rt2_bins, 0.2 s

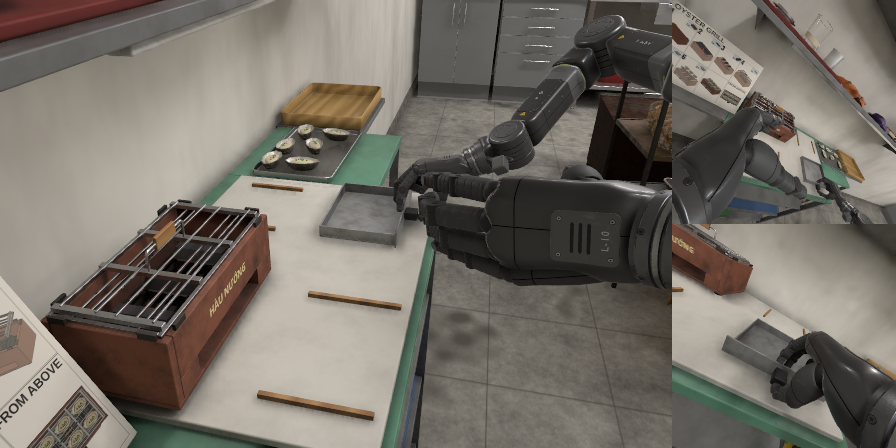R 472 -350 890, 43 10 -90, 90 -17 41, 30, tips 15 24 124, 24 69 126, 6 68 126, -10 41 66, -21 40 59. L 446 199 1203, 8 -97 -23, -99 -10 7, 96, tips 15 12 123, 21 -106 124, 4 -106 125, -13 -107 122, -28 -104 102. Base. Camera 557 623 1397, 6 -87 -49, -100 -6 -1

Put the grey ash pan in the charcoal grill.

0 128 128 128 128 128 128 224 129 143 124 127 119 126 127 122 125 128 128 126 128 128 126 128 128 128 128 128 128 0 128 128 128 128 128 128 128 128 128 128 128 128 128 128 128 128 128 128
